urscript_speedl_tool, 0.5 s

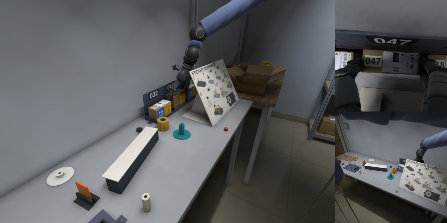R 51 367 978, -29 93 22, 58 -1 81, 142, tips 0 -83 178, 15 81 179, -15 81 178. Base. Camera 458, -1 45 89, 100 3 0

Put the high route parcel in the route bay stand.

speedl(in_tool([0.000, 0.000, 0.001, 0.00, 0.00, 0.00]), a=5)
rq_move(13)
set_thumb([0.000, -0.029, -0.008])
set_index([0.000, 0.025, -0.005])
set_middle([0.000, 0.029, -0.005])
set_base([0.000, 0.000, 0.000])
